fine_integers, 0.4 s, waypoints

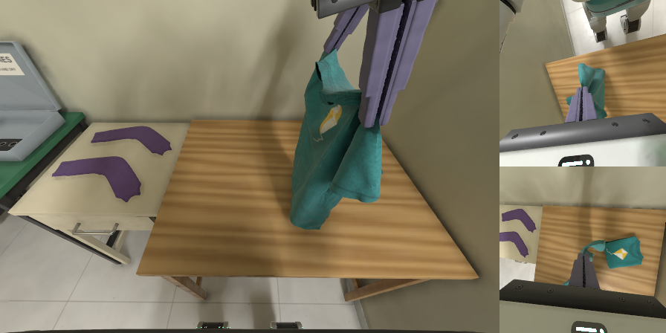R 599 -173 416, 25 22 -94, -2 -97 -23, 2. L 345 -149 417, 3 -29 -96, 9 95 -29, 3. Base. Head 0 49. Camera 148 0 543, 66 0 -75, 0 -100 0
59917,-17318,41599,-28889,661,-3676,232,34469,-14912,41683,1266,30642,-4553,302,0,0,0,12,8512

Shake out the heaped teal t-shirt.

60128,-14772,38978,-29021,653,-3688,0,34658,-12445,38985,1261,30640,-4561,516,0,-1,-3,17,8511
